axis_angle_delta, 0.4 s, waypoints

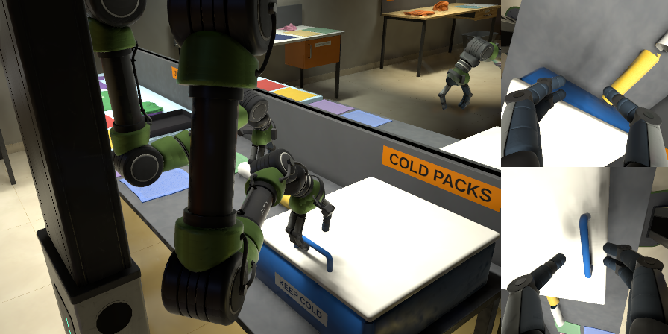R 370 -95 1040, 21 0 -98, -98 0 -21, 55, tips 0 -37 145, 12 35 146, -12 36 147. L 482 251 1053, 0 0 -100, 88 47 0, 55, tips 0 37 145, 12 -36 146, -12 -35 146. Base. Camera -255 -760 1644, 51 75 -42, 82 -58 -4

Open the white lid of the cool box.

right position: 0.6 0.3 -3.4; gripper: 5.6; thumb: 0.0 -0.1 0.0; index: 0.0 0.0 0.0; middle: 0.0 0.0 0.0
left gripper: 5.5; thumb: 0.0 0.0 0.0; index: 0.0 0.0 0.0; middle: 0.0 0.0 0.0
base: 0.0 0.0 0.0
